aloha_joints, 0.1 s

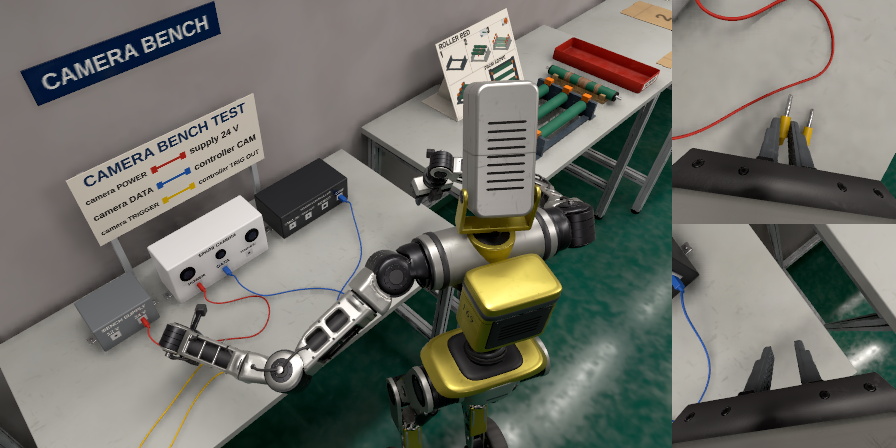R joints 57 21 -61 106 43 -104 65, 467 -60 134, 34 0 -94, 0 -100 0, 30. L joints -40 56 53 66 88 -88 -95, 200 643 40, 30 -30 -91, -71 -71 0, 13. Torso joints 427. Base. Camera -614 508 1281, 67 -18 -72, -29 -96 -4
[-0.697, 0.975, 0.930, 1.152, 1.545, -1.538, -1.650, 0.11, 0.988, 0.366, -1.059, 1.848, 0.753, -1.816, 1.141, 0.27, 0.427, 0.000, 0.000, 0.000]

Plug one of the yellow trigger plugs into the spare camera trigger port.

[-0.711, 0.927, 0.960, 1.361, 1.505, -1.493, -1.351, 0.00, 0.988, 0.367, -1.059, 1.849, 0.753, -1.816, 1.141, 0.27, 0.427, 0.000, 0.000, 0.000]
